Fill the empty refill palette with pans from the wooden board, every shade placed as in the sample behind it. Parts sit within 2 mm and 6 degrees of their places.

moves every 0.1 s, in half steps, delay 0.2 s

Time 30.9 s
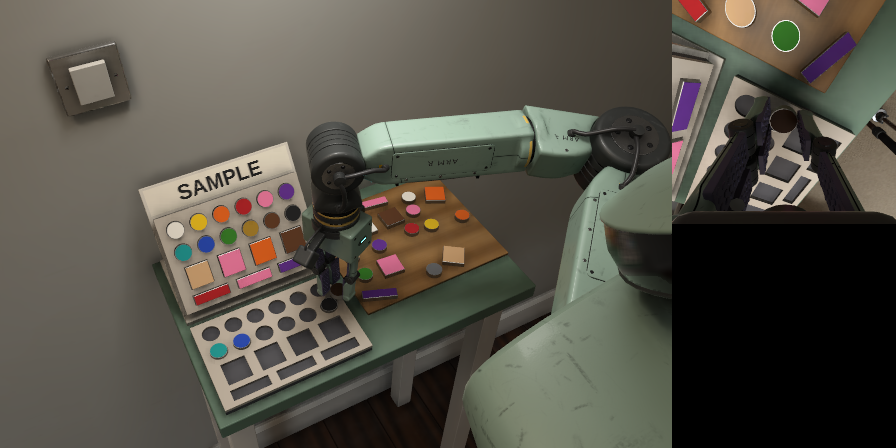C545 R498693408501600500583499444024e588634416

R479514488500498500500
R493506496500498500500
hold
R500500500
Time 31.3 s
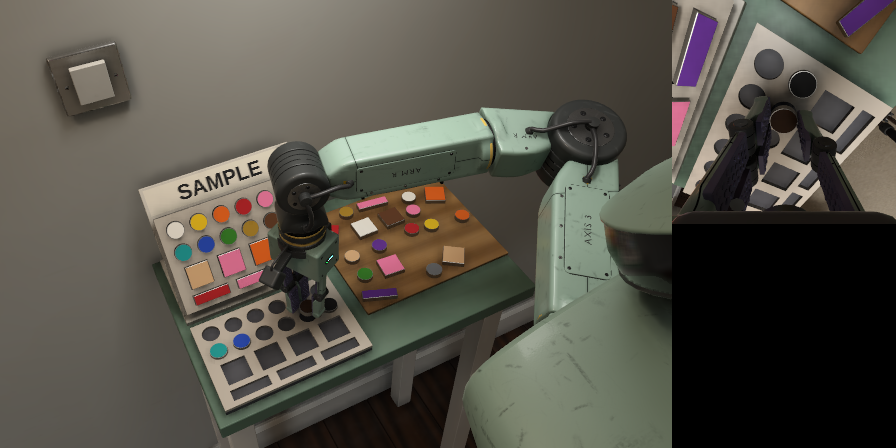C545 R489695403500600500584500446024e578635418

hold
R500504500
R501508498
R501512498
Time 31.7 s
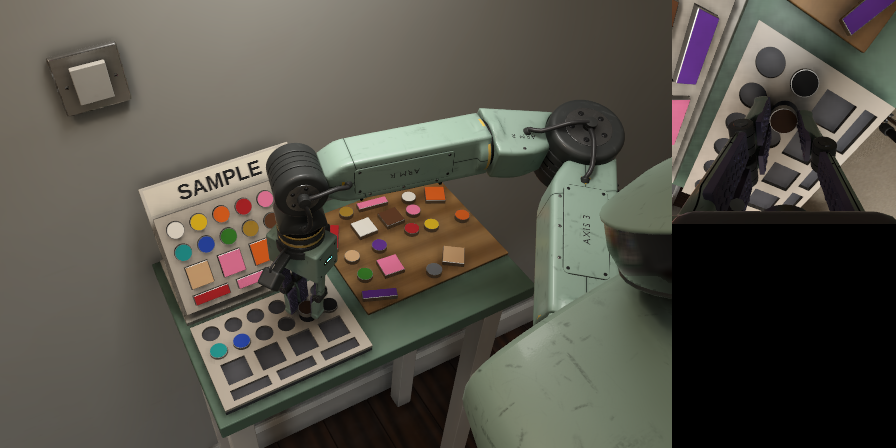C545 R489696403500600500584500446024e578635419

R501514498
R500512500
R500508500
R500506500500500500510
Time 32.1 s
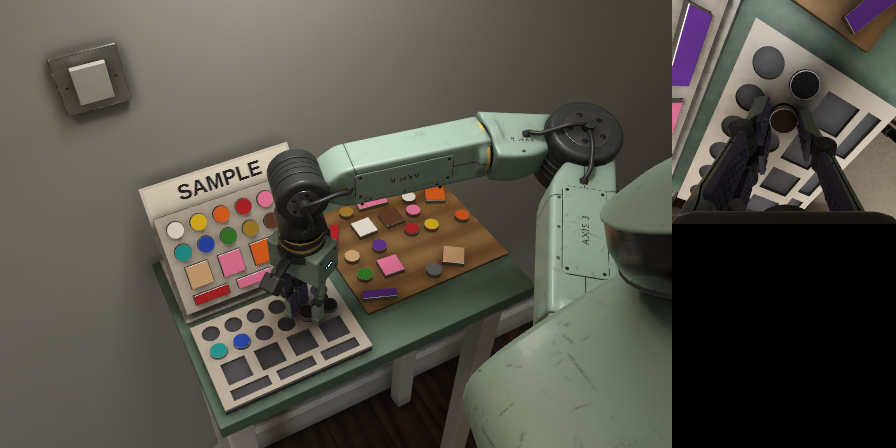C545 R489698403500600500585500447024e578636419

R500502500500500500506
hold
hold
R500496500
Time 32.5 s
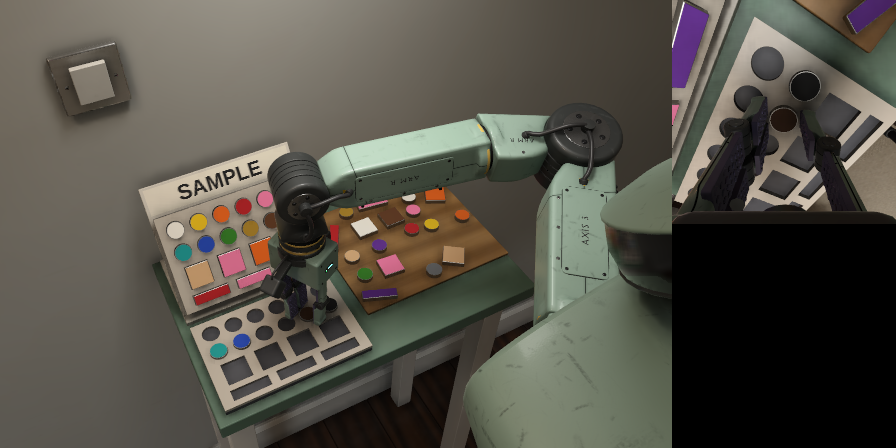C545 R489699403500600500585500447030e578636419

R500486500
R506476506500498500494
R520474514500494500500
R535478527499488502500
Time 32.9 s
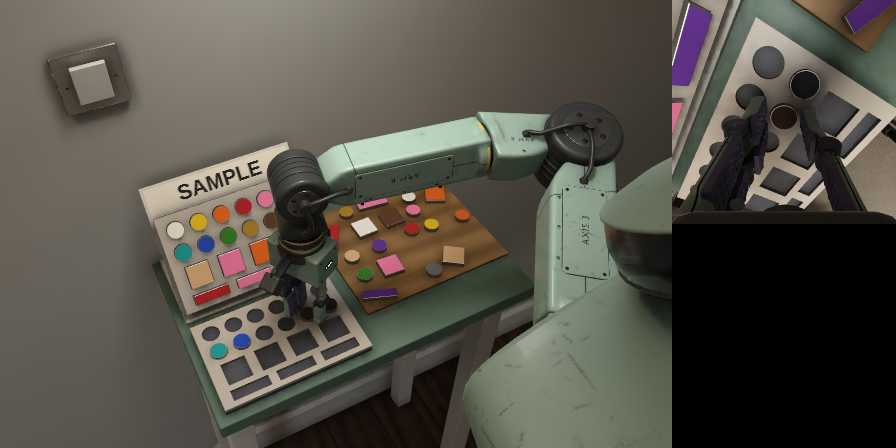C545 R489697403500600500585500447029e578636419

R551486541499482502500
R560494555499476502500
R561498570501472503500
R552502583501470503500
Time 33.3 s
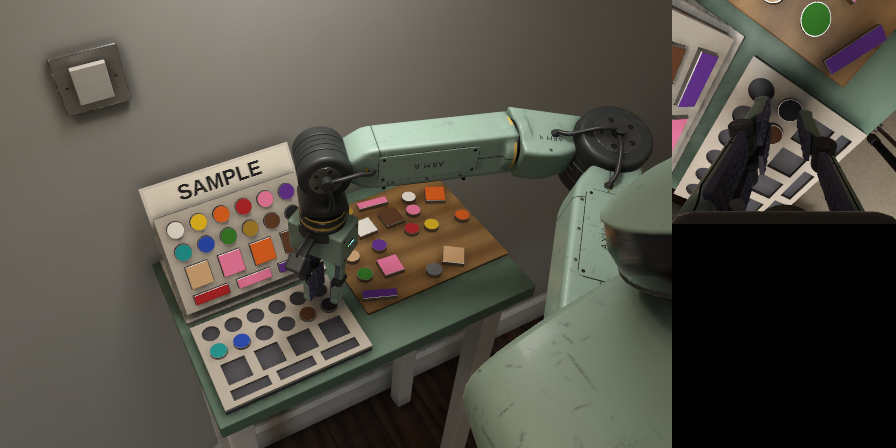C545 R499693411499600500591501458024e590637416

R538502595501470503500
R514502600499470502500
R491500601499470502500
R471504591500470500500
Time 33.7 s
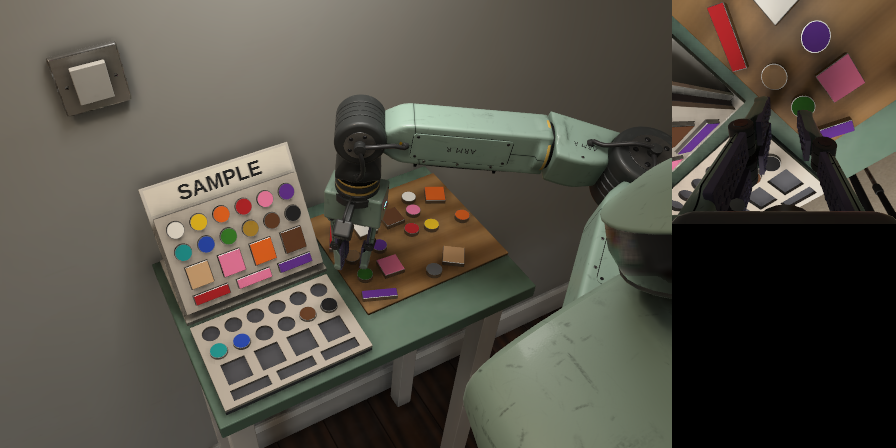C545 R507693430496600499597503478024e597643414

R461508577502474501500
R462514554502480501500
R470516536502488501500
R482514520502494501500
